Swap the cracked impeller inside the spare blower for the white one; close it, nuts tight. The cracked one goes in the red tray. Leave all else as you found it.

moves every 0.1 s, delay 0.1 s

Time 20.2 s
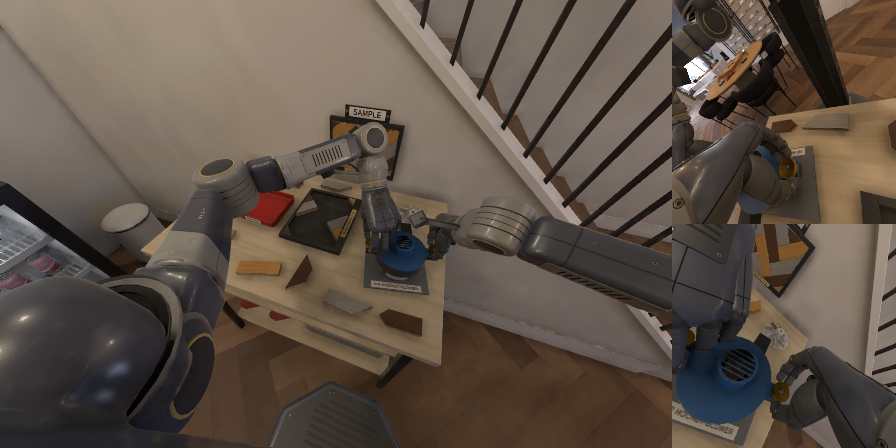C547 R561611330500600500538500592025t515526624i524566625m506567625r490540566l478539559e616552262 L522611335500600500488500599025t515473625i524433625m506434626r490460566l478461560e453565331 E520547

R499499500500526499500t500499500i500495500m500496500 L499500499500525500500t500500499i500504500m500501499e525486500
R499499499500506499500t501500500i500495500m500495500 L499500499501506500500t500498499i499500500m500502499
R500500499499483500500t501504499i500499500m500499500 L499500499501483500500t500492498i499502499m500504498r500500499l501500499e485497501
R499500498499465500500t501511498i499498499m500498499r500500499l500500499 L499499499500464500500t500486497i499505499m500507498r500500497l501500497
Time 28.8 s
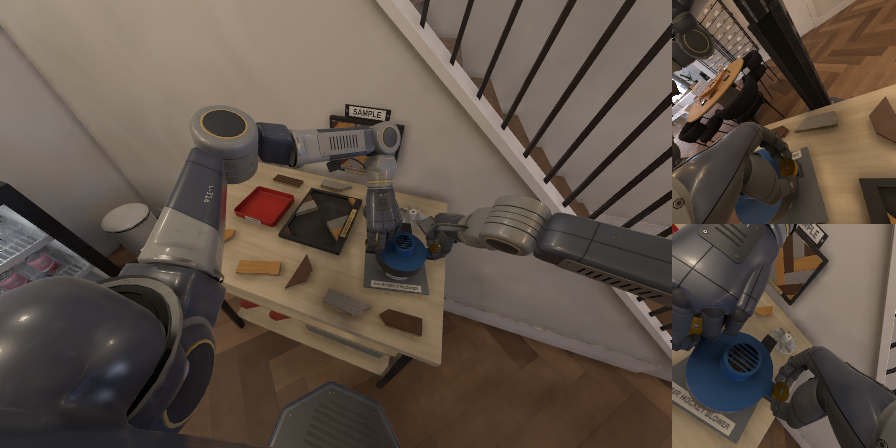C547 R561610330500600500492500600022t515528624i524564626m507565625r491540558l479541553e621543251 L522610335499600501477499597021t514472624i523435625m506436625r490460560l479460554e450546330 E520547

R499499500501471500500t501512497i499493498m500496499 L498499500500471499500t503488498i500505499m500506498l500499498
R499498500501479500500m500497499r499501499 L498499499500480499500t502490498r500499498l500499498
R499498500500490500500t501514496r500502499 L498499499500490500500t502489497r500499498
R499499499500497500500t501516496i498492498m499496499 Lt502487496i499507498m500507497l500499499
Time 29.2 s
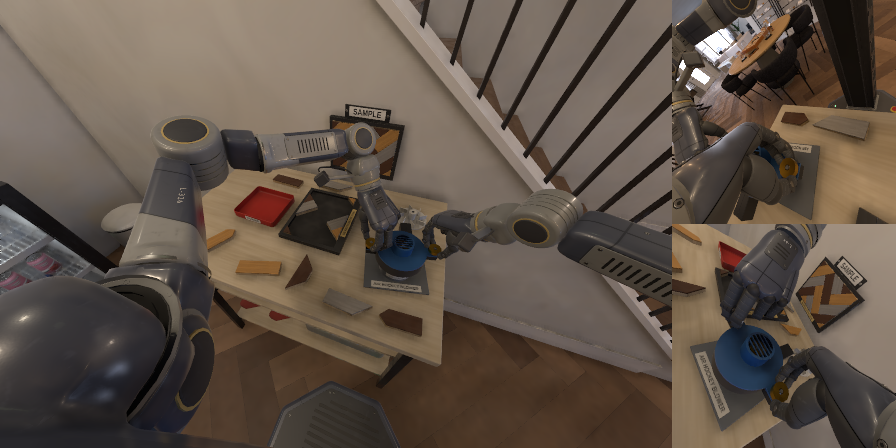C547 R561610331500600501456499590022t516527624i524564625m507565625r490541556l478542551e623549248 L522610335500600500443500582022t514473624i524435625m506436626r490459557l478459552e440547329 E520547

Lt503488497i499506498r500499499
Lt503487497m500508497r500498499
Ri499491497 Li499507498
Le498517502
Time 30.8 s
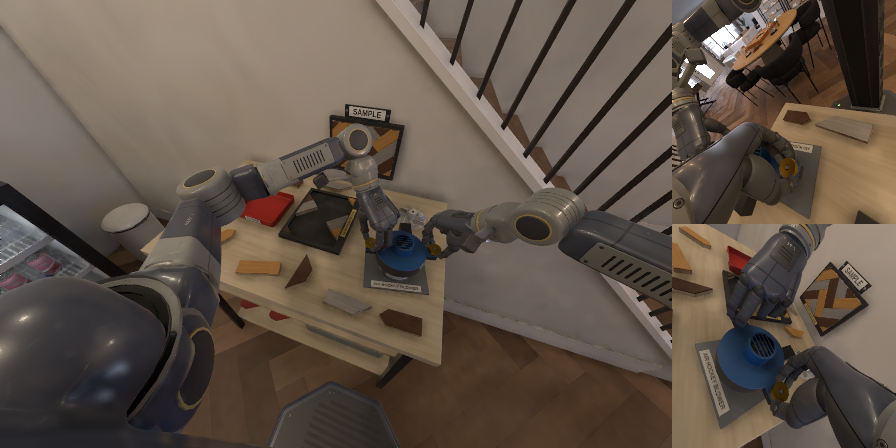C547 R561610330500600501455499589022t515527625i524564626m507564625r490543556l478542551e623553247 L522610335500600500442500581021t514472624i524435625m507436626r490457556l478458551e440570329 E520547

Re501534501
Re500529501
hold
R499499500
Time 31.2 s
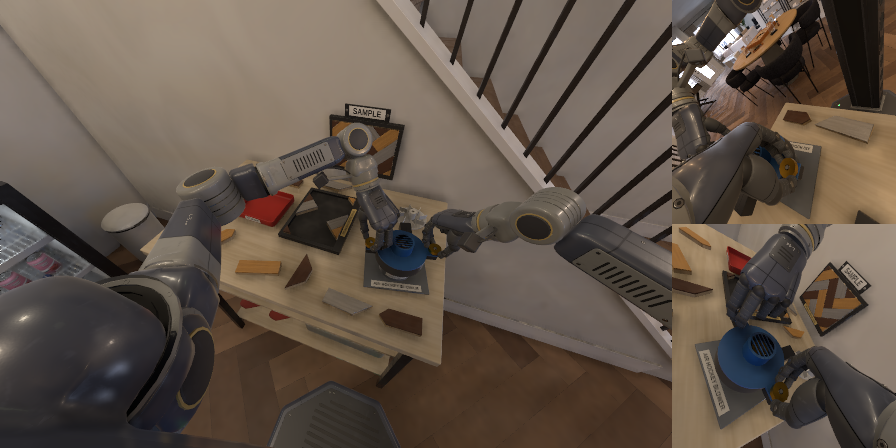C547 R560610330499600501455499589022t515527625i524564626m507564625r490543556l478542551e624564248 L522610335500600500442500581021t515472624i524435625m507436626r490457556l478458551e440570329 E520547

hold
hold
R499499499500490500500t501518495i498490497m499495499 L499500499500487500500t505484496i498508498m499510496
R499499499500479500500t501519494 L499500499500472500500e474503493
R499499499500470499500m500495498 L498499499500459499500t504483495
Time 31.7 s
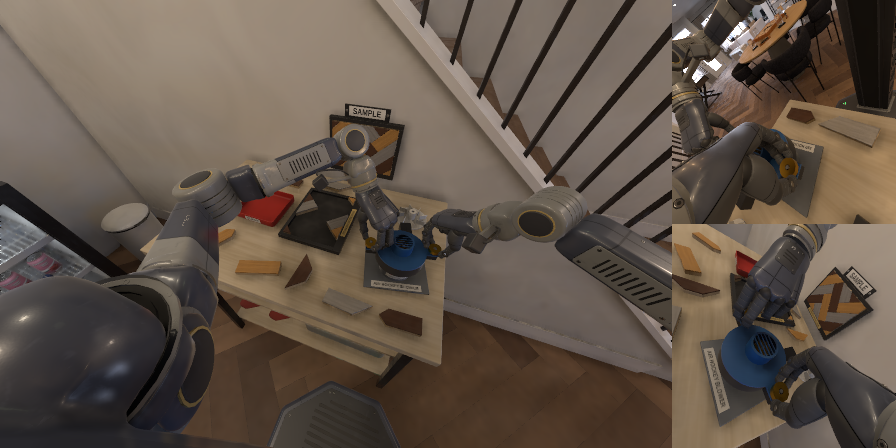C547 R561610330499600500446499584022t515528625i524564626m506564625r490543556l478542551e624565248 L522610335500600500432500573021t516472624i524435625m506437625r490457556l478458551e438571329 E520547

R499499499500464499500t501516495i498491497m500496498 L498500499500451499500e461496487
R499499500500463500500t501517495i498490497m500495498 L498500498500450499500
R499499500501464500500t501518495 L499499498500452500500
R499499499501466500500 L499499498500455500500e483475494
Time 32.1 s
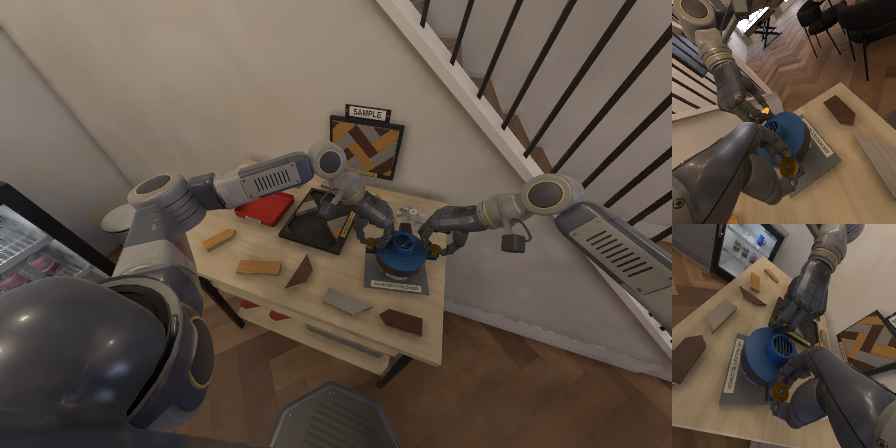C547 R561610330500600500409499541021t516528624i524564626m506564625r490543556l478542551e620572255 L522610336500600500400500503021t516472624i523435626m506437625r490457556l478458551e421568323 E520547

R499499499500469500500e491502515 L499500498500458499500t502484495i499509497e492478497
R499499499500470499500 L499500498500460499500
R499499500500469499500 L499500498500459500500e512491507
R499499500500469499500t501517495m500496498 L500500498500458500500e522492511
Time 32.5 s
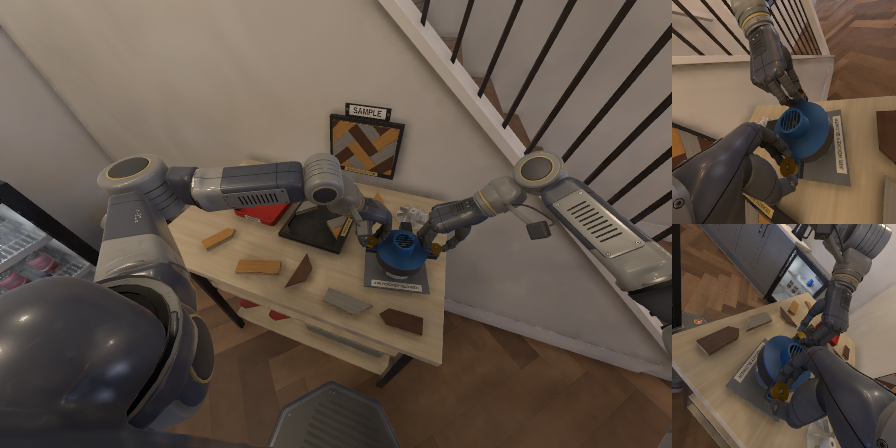C547 R561610330499600500400499495021t516528624i524565626m506564625r490543556l478542551e614571265 L522610335500600500417500444021t516472624i524435625m506437625r490457556l478458551e420560323 E520547

R499499499500468499500t500518494m500495498 L500499498500456500500
R499500499500464499500i499489496 L500499498500452500500e545490516
R499499499500463499500 L500499498501451500500t501484496m500508497
R499499499501469499500t500518495 L500499498501458500500e550496510
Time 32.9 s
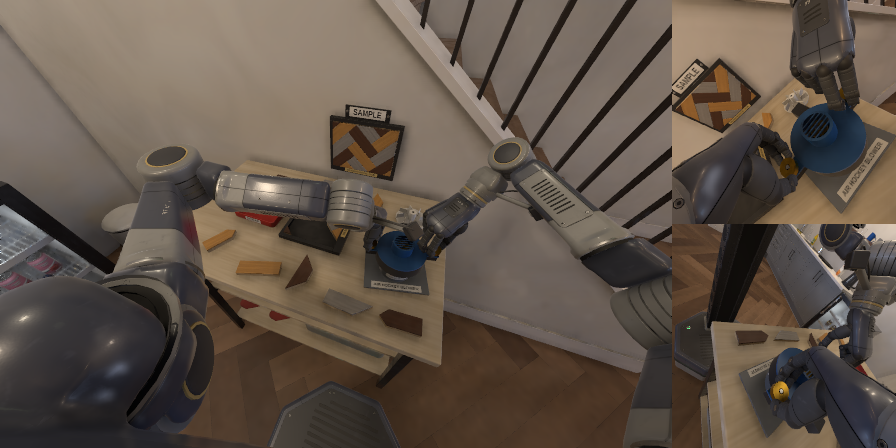C547 R561610330499600500412499452021t516528624i524564626m506564625r490543556l478542551e607569273 L522610335501600500464500407021t516472624i524435625m506437625r490457556l478458551e432558328 E520547

R499499499500478499500t500511497i499494498m500497499e482490516 L500499499501470500500t501490498i499505499m500505498
R500499499500490499500t500502500i499499500m500499500 L500499499500486501500t501498500i500501500m500501500
R499499499500504499500t500499500i500501500m500501500 L500500499500503501500t501501500i500498500m500499500
R500499499500519499500t500498500i500502500m500502500 L500500498500519501500t502502500i500497500m500498500
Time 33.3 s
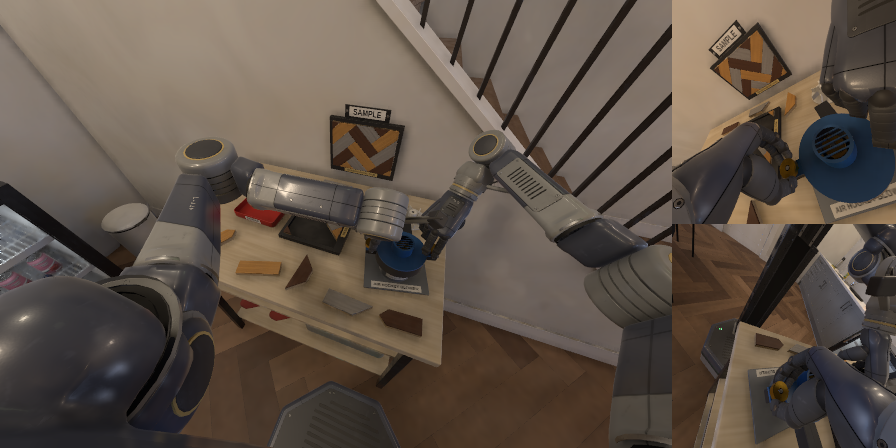C547 R561610330499600500427500432023t516527625i524565626m506565625r490543556l478542551e600566280 L522610335501600501498501400023t515474625i524435625m506436626r490457556l478458551e446556331 E520547

R500500499500533500500t500497500i500503500m500504500 L499500499500532501500t501503500i500496500m500497500
R500500498500544500500i500503500e531512467 L500500499500544500500e453503489
R500499498500549500500 L500499498500549500500t500500499i500499500m500498500e452499484
R500499498500547500500i500502500r500500503l500500503e527508463 L499499498500547500500m500497500r500501502l500501501e460498485
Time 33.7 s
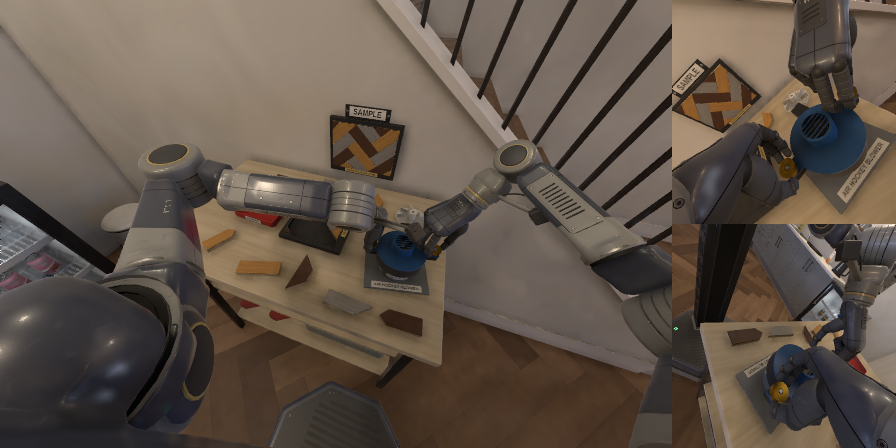C547 R561610330500600500402500479030t516524625i524569626m506568625r490543556l478542551e609569271 L522610335500600500447500415029t516476624i524431625m506433626r490457556l478458551e433557328 E520547

R500499499500543501500t499500500m500501500r500499504l500499503 L499499499500543500500t499500500r500502506l501502505
R500499500501540501500r500498507l501498506e518500468 L499499500500541499500r500502504
R500501499500539500500r500499504 L499500500500539499500i500499500r500503504l500501502
R500499499500538500500r500501503l500500503e513488477 L500498500500538500500r500502504l500500502
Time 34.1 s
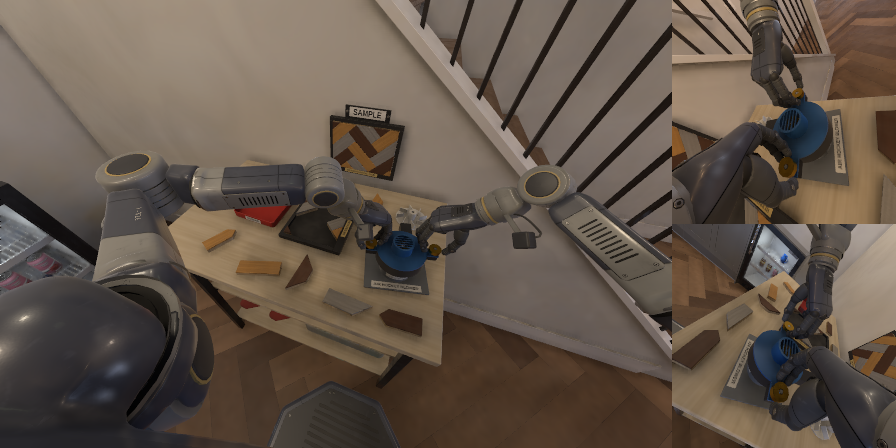C547 R561610331500600500412500548031t515523625i524570626m506570625r490541563l479540557e621571253 L522610335500600500405500470030t515476624i524431625m506431626r490459561l478460555e418560322 E520547

R500499499500539501500r500500502l500500502 L500499499500539500500e509517504
R500499499500539501500r500500502 L500500499501540500500e513516506
R499499498500539501500e502488496 L500500499501540500500r500500502l500500502
R498500498500541501500r500499501l500499501e498508504 L500500499500542500500
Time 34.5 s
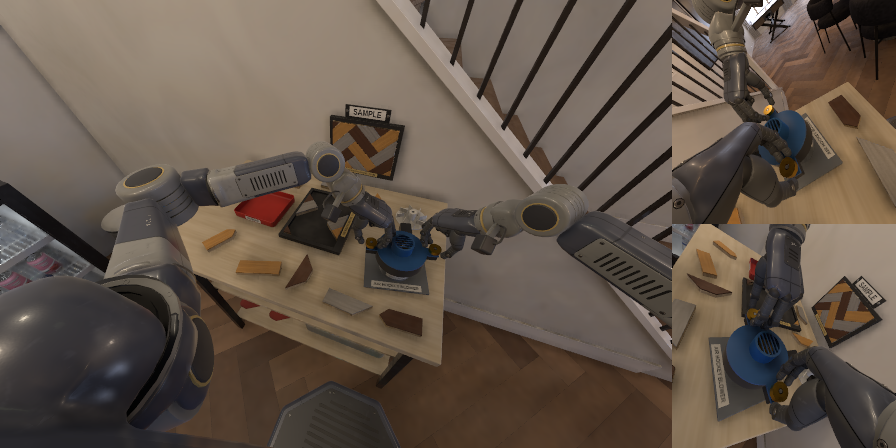C547 R561610330500600500453500588031t515523625i524570626m506570625r490541565l479540559e624564248 L522610335500600501404500528031t515476624i524430625m506431626r490461564l478460557e424567324 E520547

R499500500500544500500r500499501e491528516 L500500499500544500500r500499501
R500499501500546500500e484530527 L500500499501546500500r500499501l501500501
R500499500500550500500 L499499499501549500500
R500499499500550500500t500506500i500494500m500495500 L499499499501549501500t500495500i500505500m500506499e550491510
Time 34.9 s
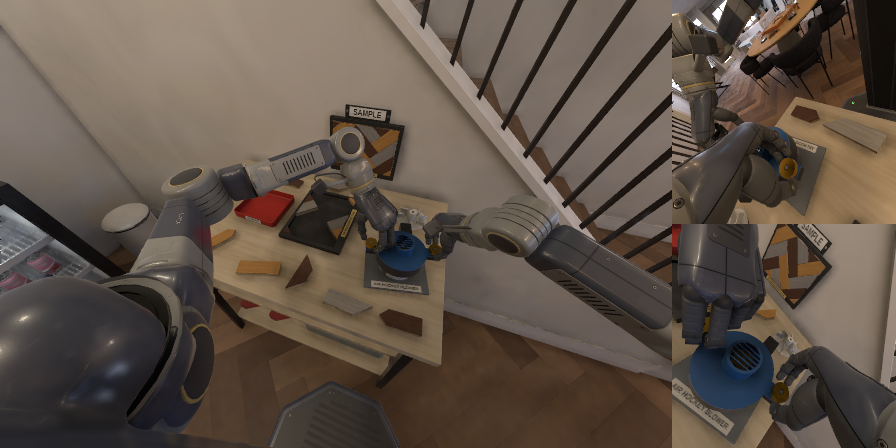C547 R561610330499600500510500599031t515523625i524570626m506570625r490540566l478539560e620572253 L522610335501600501436500577031t515476624i524430625m506431626r490460566l479461559e435569328 E520547

R500499499500544500500 L500499499500543501500
R500500499499533500500t500506500i499493500m500495500 L500499499500533500500t500495500i500505500m500506500
R499500499499518500500t500500499i499493500m500501500 L499499499501517500500t499501500i500505500m501500500
R499500499499501499500t502507498i499497499m500498499 L499500499501500500500i500505500
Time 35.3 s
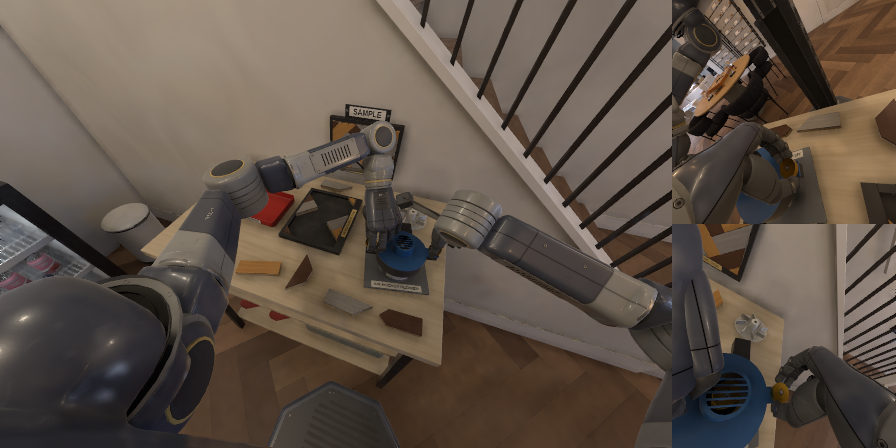C547 R561610330499600501563499577024t514526625i524564626m506566626r490540566l478539560e610573269 L522610335501600500489500599024t516474625i524435626m506435626r490460566l479461559e454566331 E520547

R500500498499483499500t503514497i499495498m500495498r500500498l501501498e511498487 L499500499500483501500t499494499i500502500m500504499e485501499
R500500498499468500500t502514497m500494498r500500497l501501497 L499500499500468500500t501487497i499503498m499507498r500500497l500500498
R500500499500457500500t500512497i499494498r500500497e523504464 L500500500501457500500t502481495i499506497m499509497e459507494
R500500499500451500500t499513497i499493498m500494498r500500497l501500497e523499461 L500500500500451500500i498507497m500510496r500500497l500500497
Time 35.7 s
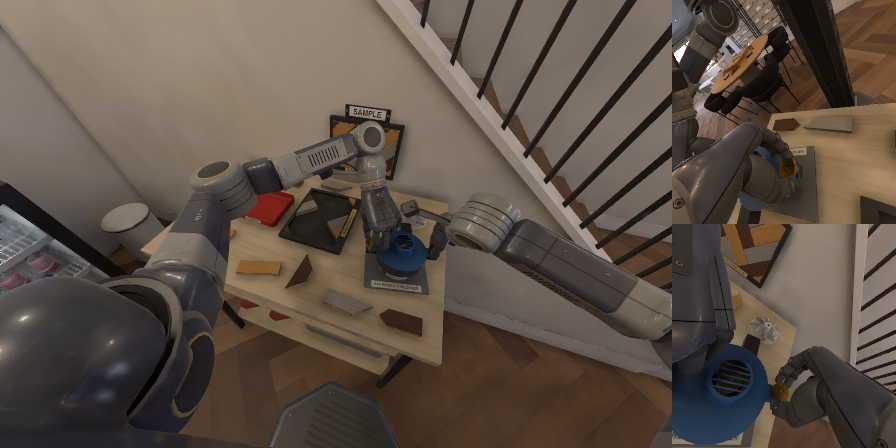C547 R561610330500600500526500597022t516528624i524564626m506566625r490540563l479540557e617573259 L522610335500600501449499586021t515472624i524436625m506435626r491460564l479460558e442568330 E520547

R500499499501452500500t499515496i499492498m500493498r500500497e520485465 L500499499500453499500t502483495r500500497
R500499499501456500500t499516495i499491497m500492497r500500497l500500498e515474474 L499499499500457499500l501499498
R500500499501458500500t499517495r500500497l500500498e509477484 L499500500500458499500r500500497l501499498
R500500500500459500500l500500498 L500499500500458499500l500499498e473483490
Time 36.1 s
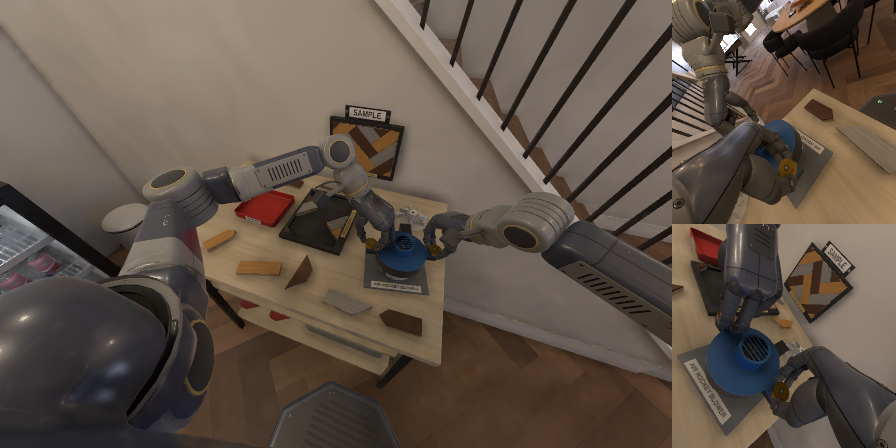C547 R561611330500600500460500592021t516529624i524563625m506566625r490540559l479540554e624565248 L522610335500600501406500535021t516472624i523436625m507435626r491460561l479460555e425567325 E520547

R500499500500459500500m499491497r500501498l500501498 L500499500500459500500r499500497l500500498e479472492
R500499500501460501500 L499499500500461500500e486467493
R500499500501462501500 L499499500500463499500r500499498l500500498
R500499500500464500500t499517495m500492497r499501499l500501499 L499499500500463499500
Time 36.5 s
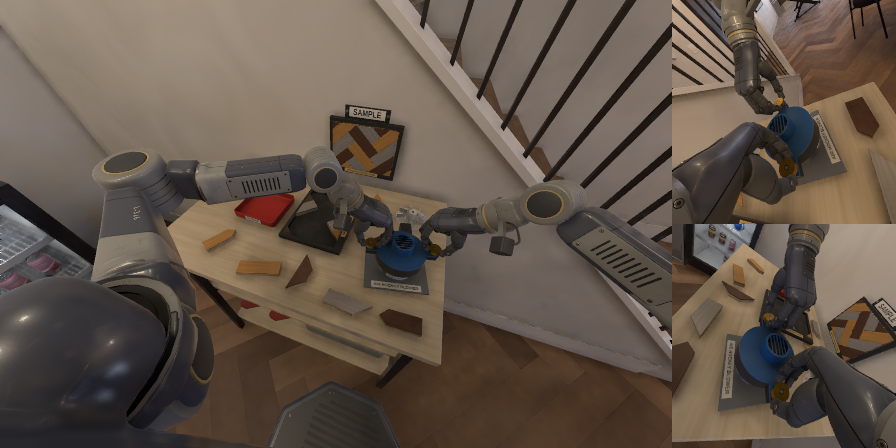C547 R561610330500600501416499554021t516529624i524563625m506565625r491541558l479540552e622570252 L522610335500600501403500477021t516472624i523436625m507435626r490460558l479459552e418554322 E520547

R500500500500463500500e486504527 L499500499499463500500e509488504
R500500500500462500500 L499500499499461500500i499508498r499499499l500499499
R499499501500460499500t498516495r500501499l500501499 L499500500500460500500
R499500500500456499500e474492538 L499499500500456500500
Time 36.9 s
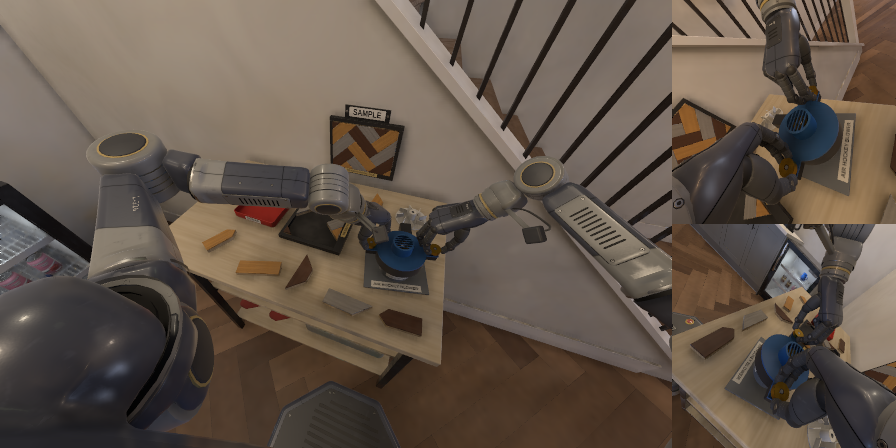C547 R561610330500600501400500499021t516529624i524563625m506565625r490542557l478542551e615572264 L522610335500600500430500428021t516471624i524436625m507435626r490458557l478459551e425549324 E520547

R499500500500452499500 L499499500500451500500m499511496r500498499
R499499500500454499500 L499499500500453499500e549495512
R499499500500460499500 L499499500500460499500
R499499500500473500500 L499499499500473500500
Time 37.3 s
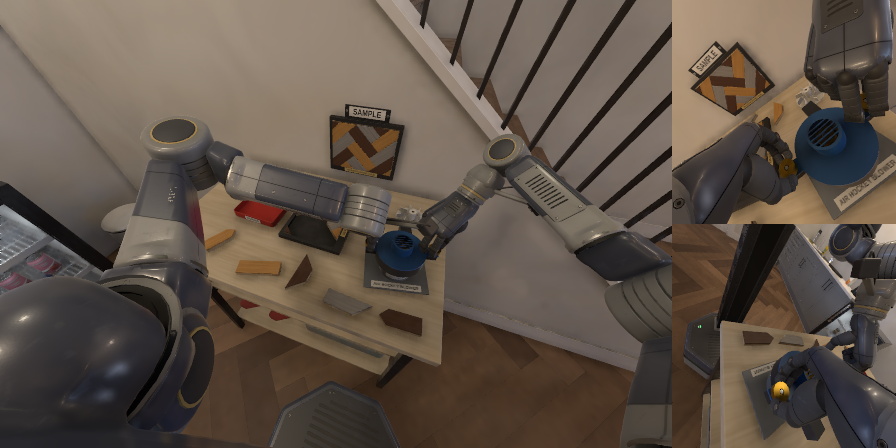C547 R561610330499600501417500444021t516529624i524563625m506565625r490542556l478542551e605568275 L522610335501600500483501401021t516472624i524436625m506436626r490457556l478458551e439547329 E520547

R499499500500488499500 L499499499500488501500
R498499500500497499500
hold
Rt497515495i498492498r500501500 Lt500484496i499507498m500510496
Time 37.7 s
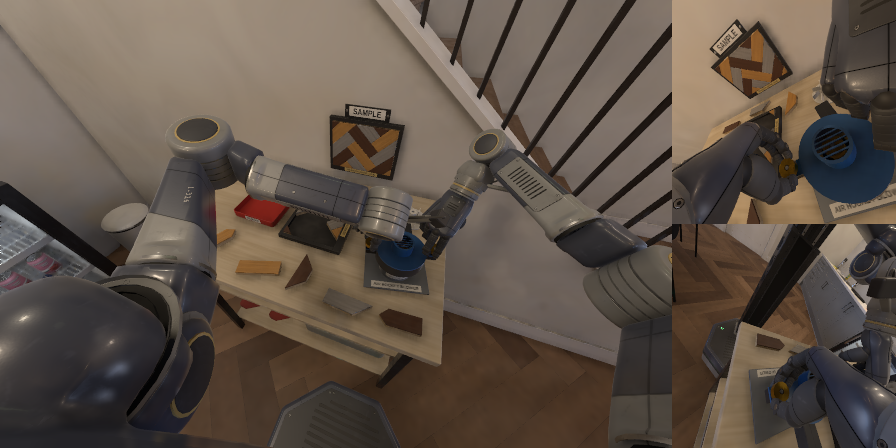C547 R561610330499600501429500430021t516529624i524564625m506566625r490542556l478542551e599566280 L522610335500600501500501400021t516472624i524436625m506436626r490457556l478458551e447547330 E520547

R498500499500501499500t498507498i499496499m500496499e499497501 Lt500492498i499503499m500505498
R498500499500502499500t500499500i501500500m500501500r500499500e500497500 L498500499500502500500t500501500i500499500m499500500
R498499500500511500500t500499500i500502500m500502500r500499500e506501495 L498500499500511500500t500501500i500498500m500498500
R499500500500524500500t500498500i500503500m500503500 L498500499500523500500t500502500i500497500m500497500e473499496
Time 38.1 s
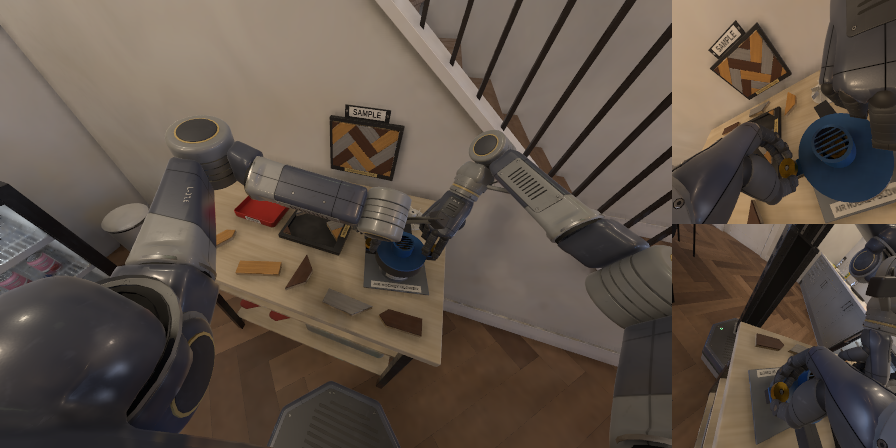C547 R561610330500600501426500432023t516527624i525564625m506566625r490542556l478542551e600566280 L522610335500600501497501400023t517473624i524435625m506435626r490457556l478458551e447547330 E520547

R499500499500537500500t500497500i499504500m500504500 L499500499500536500500t499503500i500497500m500496500
R499499499500546500500m500502500e531511466 L499499499500547500500e450504488
R500499498500548500500 L499499499500549500500m500498500r500501502l500501501e453498484
R500499498500543501500 L500499499500544499500i500499500r500502502l500502502e464497485
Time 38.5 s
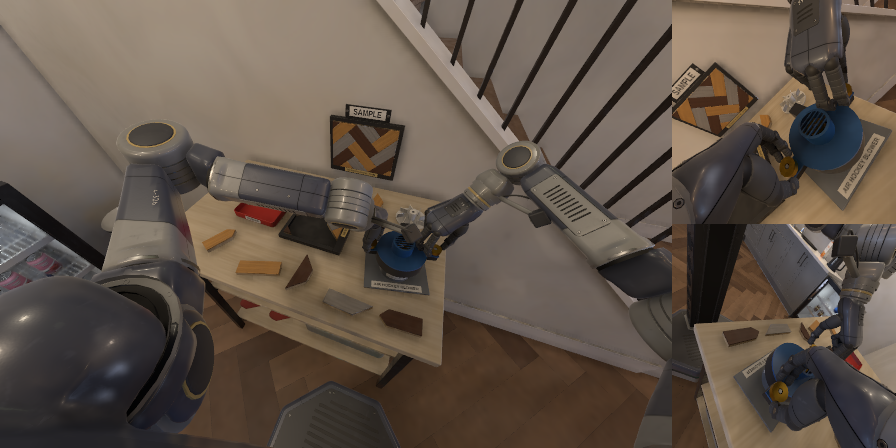C547 R561610330500600500400500493030t516524624i524569626m506570625r490542556l478542551e614570265 L521610335499600500436499423030t516476624i524431625m506431626r490457556l478459551e427547325 E520547

R500499499500538501500i500501500r500499502l500499501 L500499499500539499500r500501502
R500499499500537501500r500497503l501497503e515499474 L500498500500537499500r500500502
R500500499500536501500t499500500r500499506l500499504 L500498500500536499500t499500500r500500503l501500503
R500499499500536500500l500499503 L500499500500536499500r500500504
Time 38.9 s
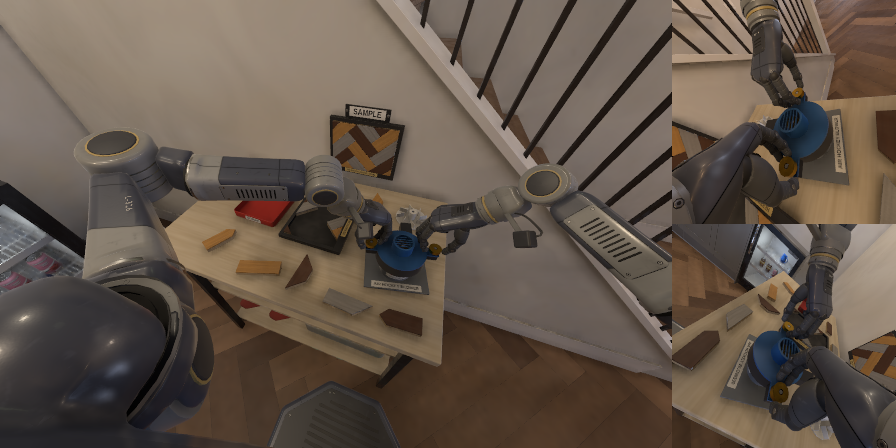C547 R561610330500600500412500547031t516524624i524570626m506570625r490540560l478540553e621570253 L522610335500600500405500469031t516476624i524431625m506430626r490458559l478460554e419551322 E520547

R499499499500536500500r500499503l500501504e509485483 L500500499500537499500r500500504e503526503
R499499499500538500500r500500502l501499504 L500500499501539500500r500500502l500500502
R500500498500539501500r500500502l501499504 L500499499501540500500r500500502
R499500498500540501500r500500502e499498502 L500499499500541500500r500500502l500500502e527518512
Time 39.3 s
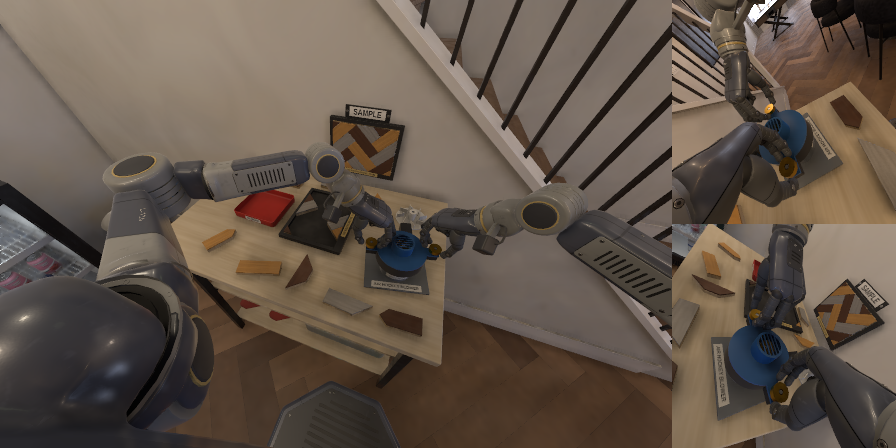C547 R561610330500600500451500587031t515524624i524570626m506570625r490540564l479539558e624562248 L522610335500600500403500525031t515476624i524431625m506430626r490458563l478460557e423563324 E520547

R499499499500542501500r500500502e493522513 L500500499500542500500
R500499500500544501500e487533522 L500500499501543500500r500501501l500500502
R500500500500548500500 L499500499501547500500r500501501
R500500500499550500500t500504500i500496500m500497500 L499500499501550501500t500496500i500503500m500504500r500501501l501501502e549497510
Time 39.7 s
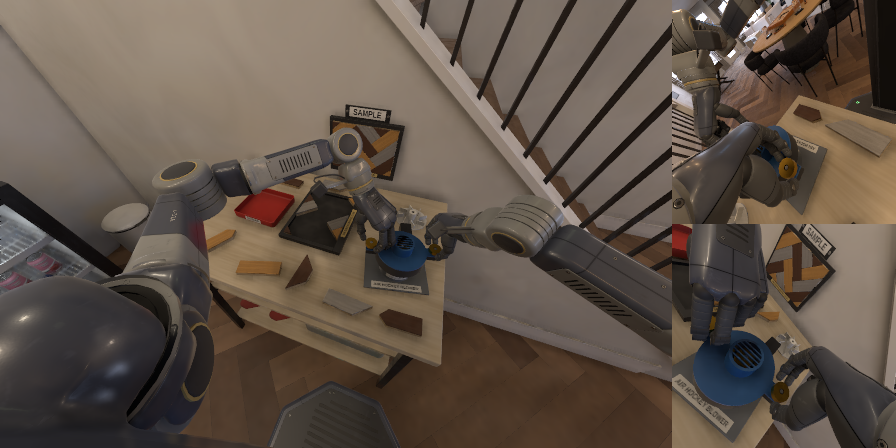C547 R561610330499600501505500600031t515524624i524570626m506570625r490540565l479539559e621570252 L522610335501600500432500573031t515477624i524431625m506430626r490459565l478460558e433565328 E520547

R500499500500546500500t500505500i500494500m500495500 L499499499501545501500t500495500i500505500m500506500
R500499499500538500500t500505500i500494500r500500501 L500499500500537500500t500495500m500506500
R499499499499522499500t501500500i500494500m500495500 L500499499500522500500t499500500i500505500m500501499
R499500499499506499500i499499500m500498500 L499500499501506501500t499498500i500501500m500503499
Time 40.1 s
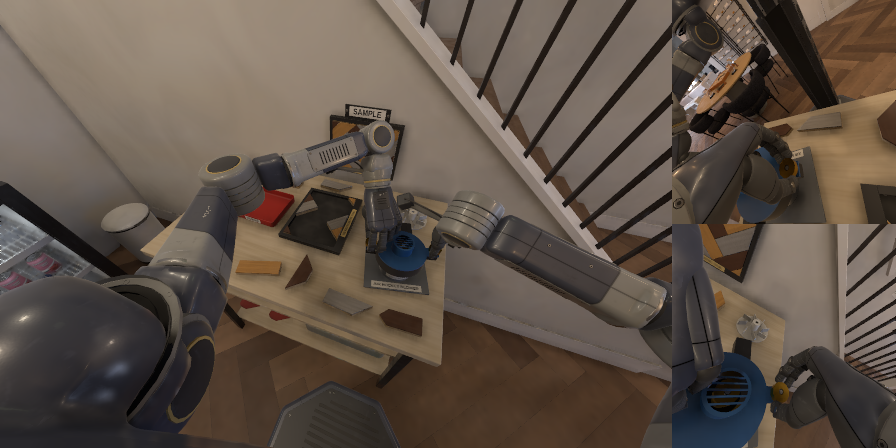C547 R561610330499600502561499579024t514526625i524564626m506566625r490540566l479539560e612571267 L522610335501600500487500599024t516473625i524435625m506434626r490460566l479461560e452564331 E520547

R500500498499488499500t501507499i499497499m500498499r500500499 L499500499501487501500t500491498i499502499m500504498r500500499l500499498e490498500
R500500498499473500500t501514497i499495498m500496498r500500497l500500498 L499499499501472500500t500488497i499503499m500506498r500500497l501500497
R499500498499460500500t501517495i499492497m500494497l501500497e523502466 L499499499500459499500t501488497i499504499m500507498l501500497e460505496
R500500499500451500500r500500497 L499499499500451499500t502487496i499505498m500508497r500500497l501500497
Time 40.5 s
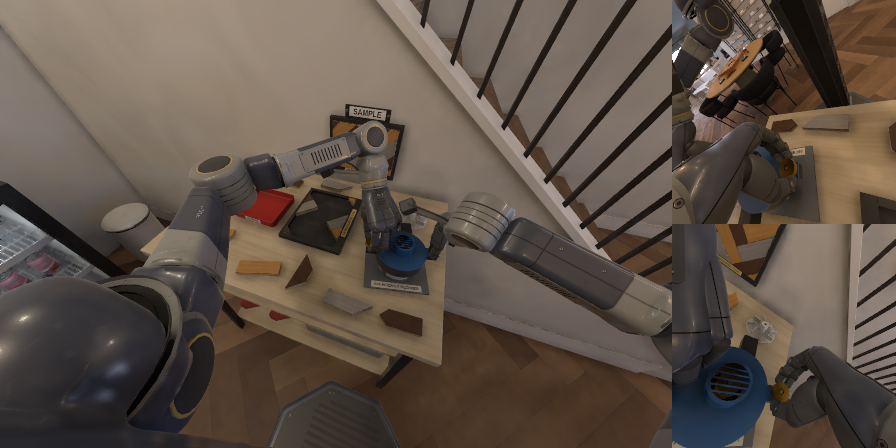C547 R561610330500600500532500595021t516528624i524564625m506565625r490540564l479539558e617571261 L522610335500600501454499589022t515472624i524435625m506434626r490460563l479461557e443565330 E520547

R500499499501450500500t500515496i498491497m500493497r500500497l501501497e520499463 L499499499500451500500t502486496i499506498m500509497r500500497e454501488
R500499499501453500500r500500497 L500499500500454499500r500500497l500500498
R500499499501455500500m500493498r500500497l500500498 L500499500500455499500r500500497l500500498e466489488
R500499500500455500500i499491498r500500497l500500498e503505492 L499499500500455499500l500500498e470476488
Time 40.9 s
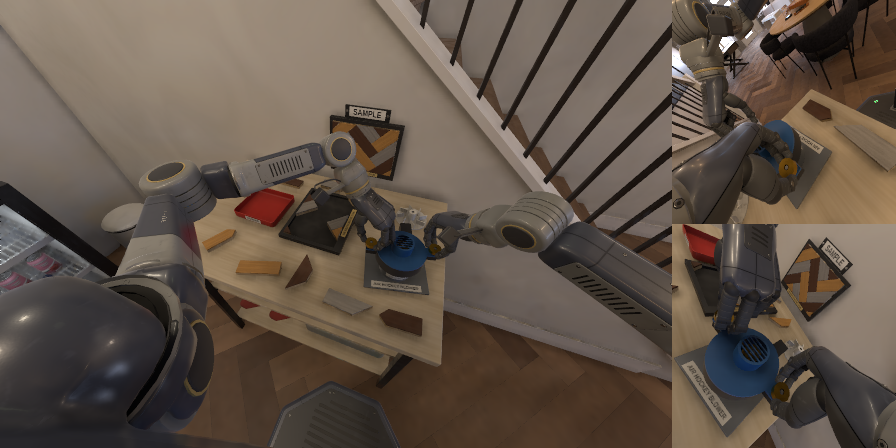C547 R561610330500600500462500592021t516528624i523563625m506565625r491540560l479540555e623572249 L522610335500600501407500537021t516471624i524436625m506435626r490460560l479461554e425563325 E520547

R501499500500456500500 L499499500500456499500r500499497l500499498e479464489
R500499500501459500500t500515496r500501498l500501498 L499499500500459499500
R500499500501463501500 L499499499500463500500
R500499500500466500500 L499500499500466500500r499499499l500499499e505478498
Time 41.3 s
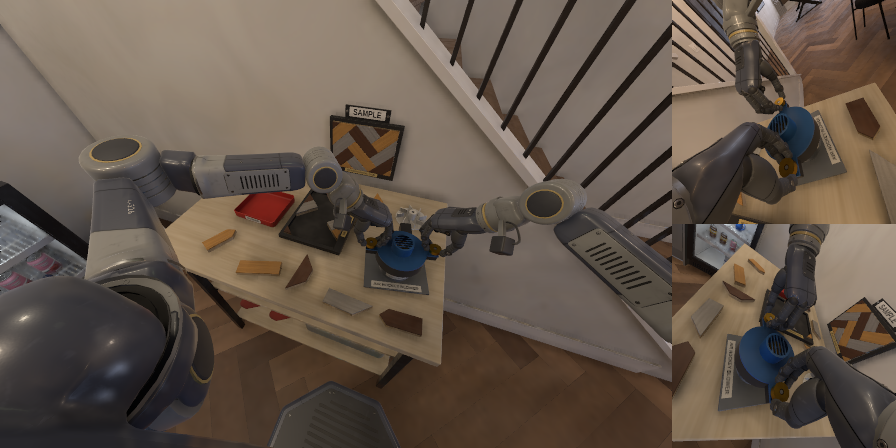C547 R561610330500600501416499554021t516528625i524563626m506564625r491540558l479541552e620575253 L522610335500600500403500477021t516471624i524435625m506434626r490459557l479460552e419547321 E520547

R500499500500465500500t499515496r499501499l500501499 L499500499500465500500t500489497m500508497e506500503
R500499500500462499500 L499499499500462500500t500487497m500509497r500499499l500499499e512515509
R499500500500460499500 L499500500500460500500r500499499l500499499
R499500500500457499500r500502499e477486535 L499499500500456500500
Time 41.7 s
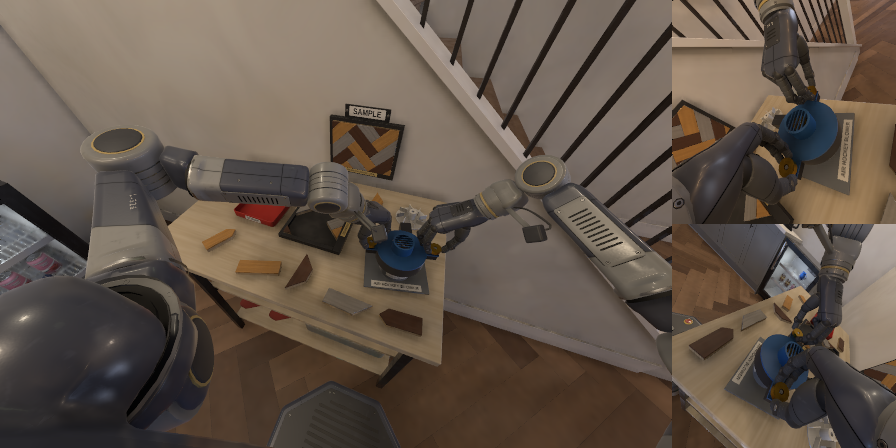C547 R561610330500600501400500501021t516528625i524563626m506564625r490541557l478542551e614575264 L522610335500600500429500429021t516471624i524435625m507434626r490458556l478459551e424549324 E520547

R500499500500453499500 L499499500500452500500t501490497i499505499m499508497r500499499
R499500500500454499500e468484538 L499499500500453500500t500491497i499504499m499507497
R499500500500459499500 L499499500500459500500
R499499500500471499500e478484521 L499499499500471500500m500506498
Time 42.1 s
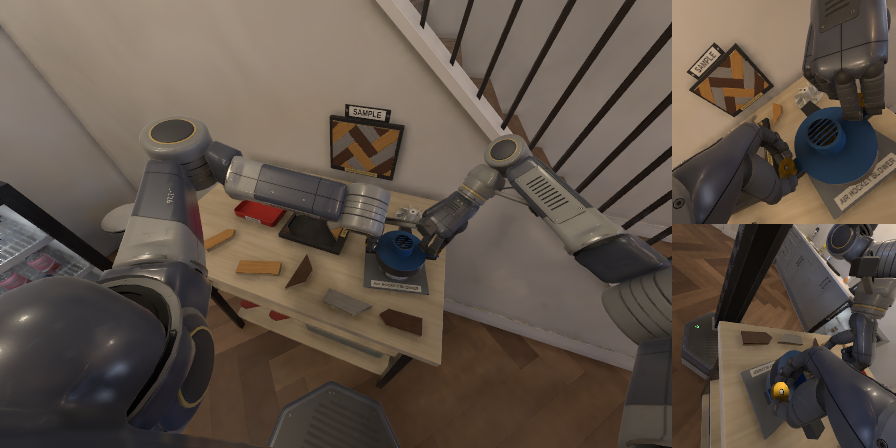C547 R561610330499600501420500439021t516528625i524563626m506565625r490543556l478542551e602568278 L522610335500600500488500401022t516472624i524436625m506435625r490457556l478458551e443547329 E520547

R499499500500486499500 L498499499500487500500
L498499499
hold
L498499499500500500500t500489498m500507498
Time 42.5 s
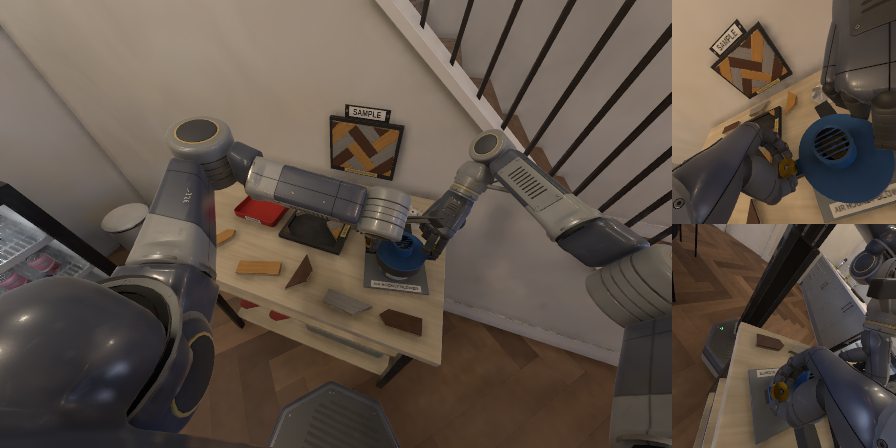C547 R561610330499600501429500430021t516528625i524563626m506565625r490543556l478542551e600566280 L522610335501600501500501400022t516472624i524435625m506435626r490457556l478458551e447548330 E520547

Lt500487497i499505499m500508497
Lt500486496i499506498
R499499499500500500500
hold
Rt498515496
hold
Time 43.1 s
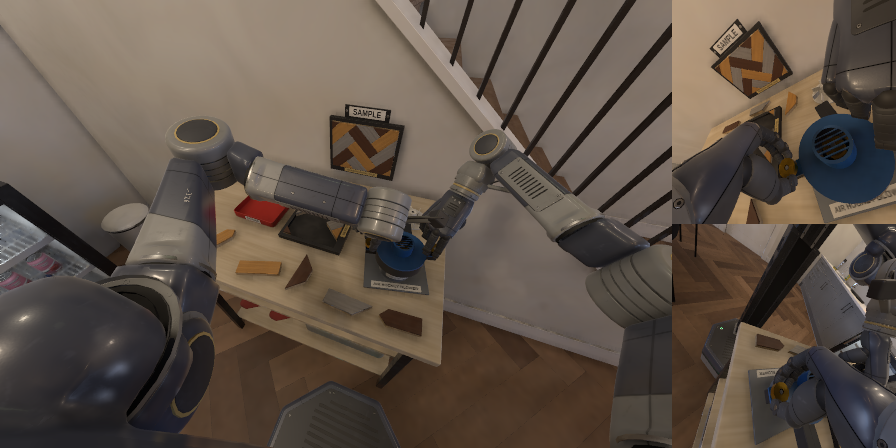C547 R561610330499600501429499430021t516528625i524563626m506565625r490543556l478542551e600566280 L522610335501600501500501400021t516472624i524436625m507435626r490457556l478458551e447548330 E520547

R499499499500500500500
hold
hold
hold
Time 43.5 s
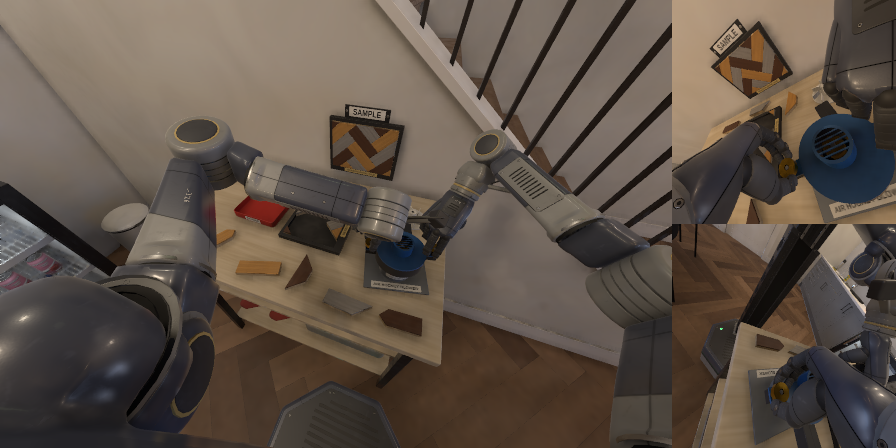C547 R561610330498600501429499430021t515528624i524563626m506565625r490543556l478542551e600566280 L522610335501600501500501400021t516472624i524436625m507435626r490457556l478458551e447548330 E520547

R498500499500501499500t499510497i499494498m500495498 L498499499500501500500t500490498i500504499m499506498
R498500500500505499500t500503499i500498499m500499499 L498499500500505500500t500497500i500501500m500502500
R498500500500516499500t500499500i500501500m500501500 L498499500500516501500t500501500i500499500m500499500
R499500500500529499500t500498500i500503500m500502500 L499499499500529500500t500502500i500498500m500497500e468501495
R499499500500541500500t500497500i499504500m500503500e528509471 L499500499500541500500t499503500i500497500m500496500
